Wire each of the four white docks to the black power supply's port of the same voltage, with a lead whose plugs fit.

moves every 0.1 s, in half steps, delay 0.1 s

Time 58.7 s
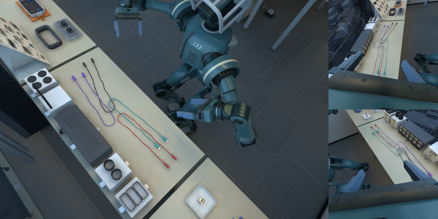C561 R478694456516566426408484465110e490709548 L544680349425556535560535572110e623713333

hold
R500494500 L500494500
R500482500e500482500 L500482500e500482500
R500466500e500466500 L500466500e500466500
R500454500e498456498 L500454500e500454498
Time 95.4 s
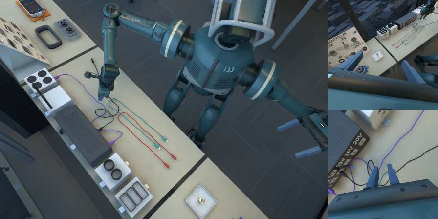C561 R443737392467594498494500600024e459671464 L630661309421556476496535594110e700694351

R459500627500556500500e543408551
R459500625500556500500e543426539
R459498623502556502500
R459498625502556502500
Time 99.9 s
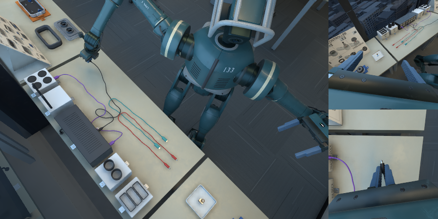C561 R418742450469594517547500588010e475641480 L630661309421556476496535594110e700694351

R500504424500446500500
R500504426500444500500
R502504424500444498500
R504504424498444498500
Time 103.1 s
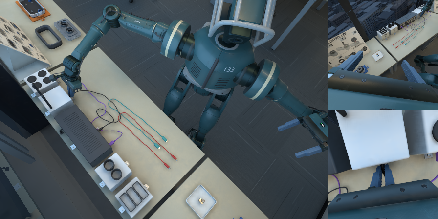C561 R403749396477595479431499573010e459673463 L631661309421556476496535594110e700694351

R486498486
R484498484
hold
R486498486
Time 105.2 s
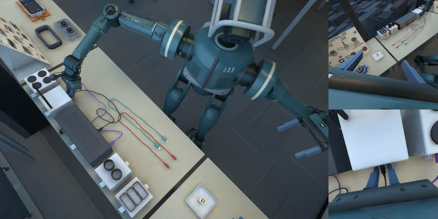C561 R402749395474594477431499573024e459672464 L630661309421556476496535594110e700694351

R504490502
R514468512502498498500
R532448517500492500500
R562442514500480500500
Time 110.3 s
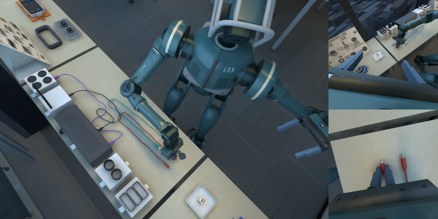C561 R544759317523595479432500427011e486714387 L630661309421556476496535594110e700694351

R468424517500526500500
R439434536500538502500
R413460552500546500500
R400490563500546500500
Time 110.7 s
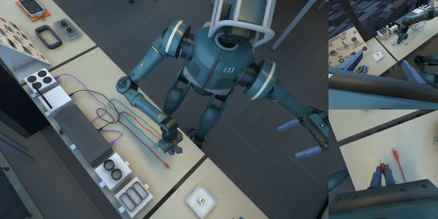C561 R537744321518595474419500441011e479710390 L631661309421556476496535594110e700694351

R392504567502544500500
R392504569502544500500
R394504569502546500500
R394504567502546502500
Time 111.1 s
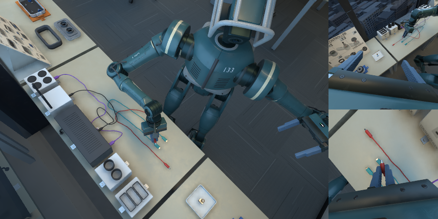C561 R514743336509595469404500473011e466708411 L630661309421556476496535594110e700694351

R392504567500544502500
R392502569500544500500
R394502569500546500500
R394504569502546500500
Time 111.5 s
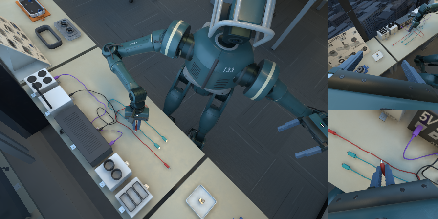C561 R491744351497595468400500507011e459700435 L630661309421556476496535594110e700694351

R394504569502544500500
R392502571500544502500
R392502571500546502500
R396506565502544500500
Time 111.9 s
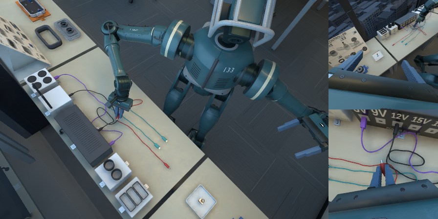C561 R467744367486595471409499540011e457685455 L630661309421556476496535594110e700694351

R403516543500540500500
R416524518500536500500
R438524494502526500500
R457518475502518502500
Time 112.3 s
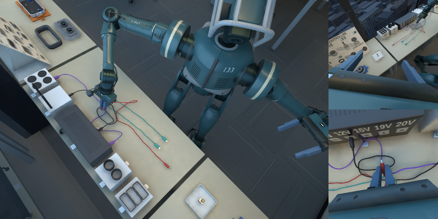C561 R446747377479595477425500567011e458676462 L630661309421556476496535594110e700694351

R473508475
R484502482
R490500490
R496500494
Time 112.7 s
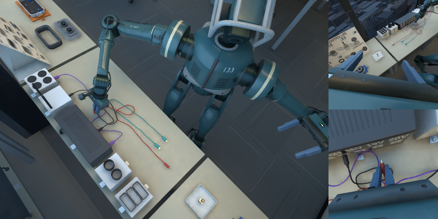C561 R439749372476595479431499573011e457683457 L630661309421556476496535594110e700694351

hold
R500500500498500500500
hold
hold
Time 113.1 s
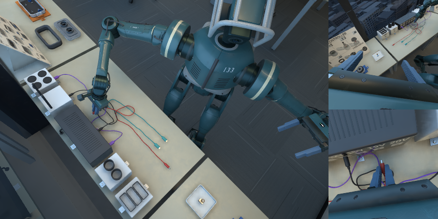C561 R439749372476595479431499572011e457683457 L630661309421556476496535594110e700694351

hold
R490500490
R481500478500500498500
R479500477
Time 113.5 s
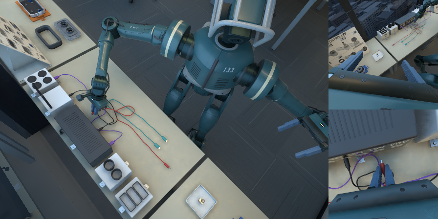C561 R437749370476595479431499572011e457684456 L631661309421556476496535594110e700694351

R481500480500500500494
R484500484500500500494
R486500486500502500495
R488500488
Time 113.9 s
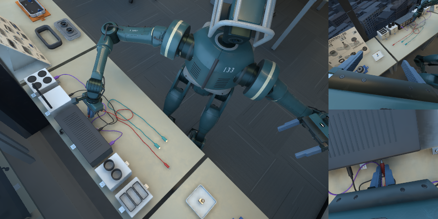C561 R433749366477595479431500573010e457688452 L630661309421556476496535594110e700694351

R488500488
R486502484
R482502482
hold
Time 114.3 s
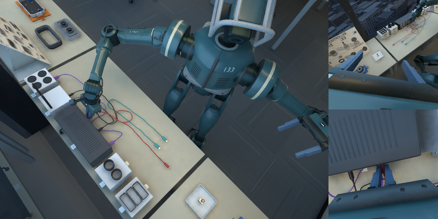C561 R432749365478595480432500573011e457690449 L631661309421556476496535594110e700694351

hold
hold
R496502496
R502502502
R504500504
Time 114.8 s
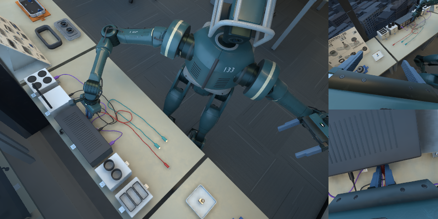C561 R432749365477595479432500573011e457690449 L631661309421556476496535594110e700694351

hold
hold
R500500500500500500500
hold
hold
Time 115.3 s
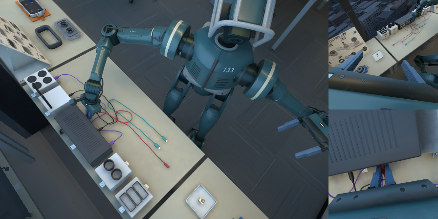C561 R432749365477595479432500573011e457690450 L630661309421556476496535594110e700694351

hold
R500500502500500500514
hold
hold
hold
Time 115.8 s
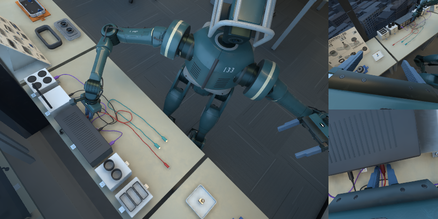C561 R432749365477595479432500573024e457689450 L630661309421556476496535594110e700694351

R502498500
R510478508502498500500
R520456515502494500500
R548444515500480500500
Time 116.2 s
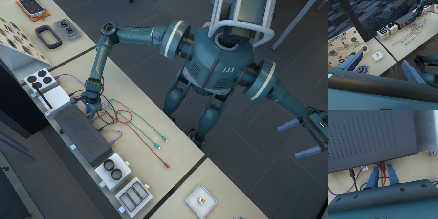C561 R433746366477595479431499572025e457688451 L630661309421556476496535594110e700694351

R578446508498464500500
R597466479498454500500
R607488445498450500500
R610500429498450500500
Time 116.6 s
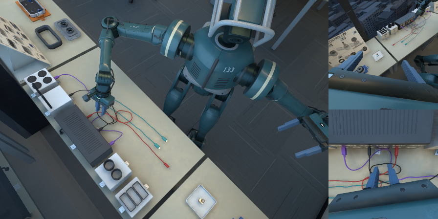C561 R451737364483595472414499550025e457683455 L631661309421556476496535594110e700694351

R608502427498450500500
R610500427498450500500
R610500427498452500500
R608500427498452500500
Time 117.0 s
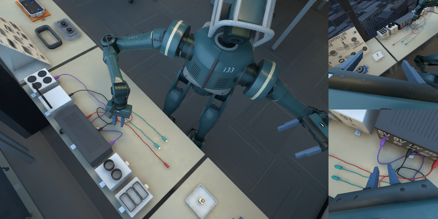C561 R475737348495594467401500514025e457696439 L630661309421556476496535594110e700694351

R608500427498450500500
R610500429498450500500
R610500429498452498500
R610500429498452498500
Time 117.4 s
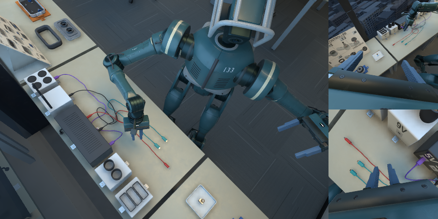C561 R499737331507594467403499477025e462705418 L630661309421557476496535594110e700694351

R608500431496452498500
R600504437496454498500
R591510444498458498500
R569520456498468498500
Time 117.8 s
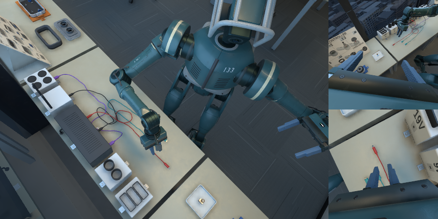C561 R522738316520593470417500444025e473707397 L630661309421557476496535594110e700694351

R543530471498476498500
R524530481498484500500
R512524490500490500500
R504514496
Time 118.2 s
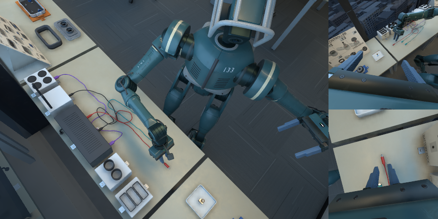C561 R531744310525593474428500431025e480709388 L630661309421557476496535594110e700694351

R502506500
R500502500
hold
hold
R506524494500498500500
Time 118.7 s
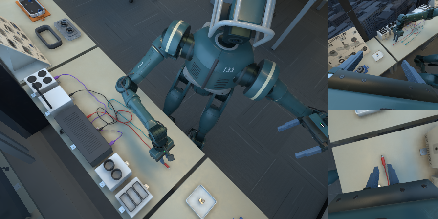C561 R531746310526593474428500430025e481709388 L630661309421556476496535594110e700694351

R512548488500494500500
R514552488
R512544490
R508532492
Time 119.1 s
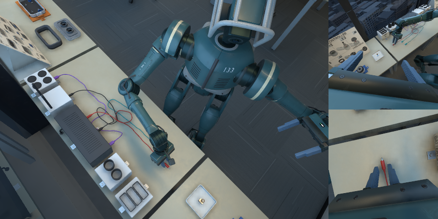C561 R533755308526593475430500428025e483712387 L630661309421556476496535594110e700694351

R504520494
R504510498
hold
R502502500
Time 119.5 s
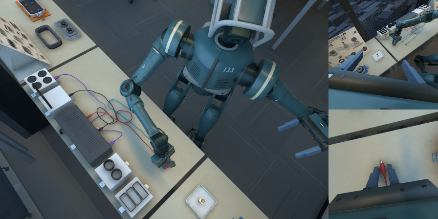C561 R534758307526593475430500428025e485713387 L630661309421556476496535594110e700694351

R500502500500498500500
R500502500500498500484
hold
hold
R502502500
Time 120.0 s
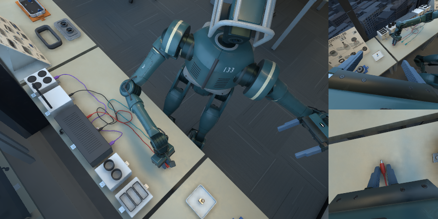C561 R534758307526593475431500428015e485713387 L630661309421556476496535594110e700694351

hold
hold
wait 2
R500482500500510500500
R500464498500522500500
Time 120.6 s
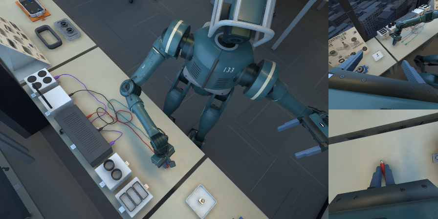C561 R534758307526593475430500428011e485713387 L630661309421556476496535594110e700694351

R496460492500538500500
R494470492500550500500
R492474486500554500500
R490478482500556500500
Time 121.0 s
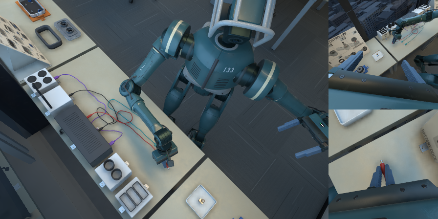C561 R534751305519593469414500449011e485712386 L630661309421556476496535594110e700694351

R485486476500556500500
R483494474500556500500
R483500474500556500500
R483502474500556500500
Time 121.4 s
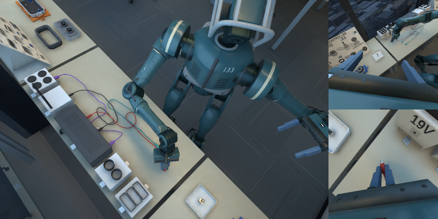C561 R530748301504593464401500489011e489712382 L630661309421556476496535594110e700694351

R479504477500556500500
R479506479500556500500
R477506481500556500500e523486475
R478506483500554502500e515474472
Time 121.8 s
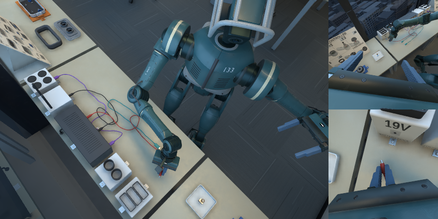C561 R526749295487593466407500536011e495712378 L630661309421556476496535594110e700694351

R478506485500552502500e509466472
R480504487500546500500e507464474
R480502487500534500500e511474480
R482502486500522500500
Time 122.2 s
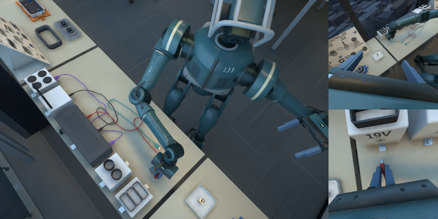C561 R521750292475593473426499567011e498705372 L630661309421556476496535594110e700694351

R486500486500512500500
R488500488
R492500492
R496500496
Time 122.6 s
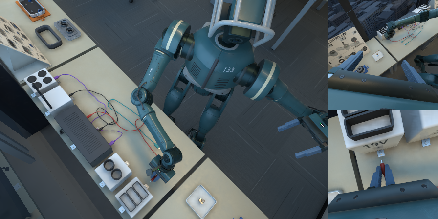C561 R518750289473593476432499573011e500703370 L630661309421556476496535594110e700694351

hold
hold
hold
R488498488
R477496479500500498500
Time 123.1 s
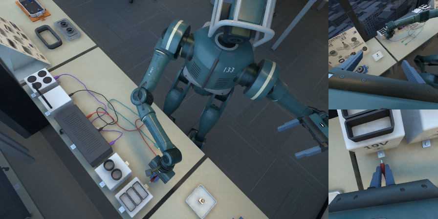C561 R517750289473593475432499573011e500703370 L630661309421556476496535594110e700694351

R477498477
R481500480500500500494
R486500484500500500494
R488498486500500500494
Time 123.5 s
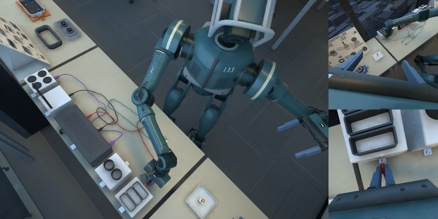C561 R512750284473593476432500573011e501700368 L630661309421556476496535594110e700694351

R488500488
R486500486
R484500484
R484500484
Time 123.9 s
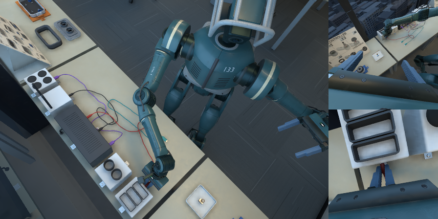C561 R510750282474594477432499573010e503699367 L631661309421556476496535594110e700694351

R486500486496500502500
hold
hold
R494500494
R500500502
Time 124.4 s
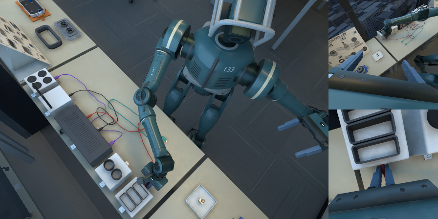C561 R510750282474594477432499573010e503698366 L631661310421556476496535594110e700694351

R502500504
hold
hold
hold
R502500502500500500517
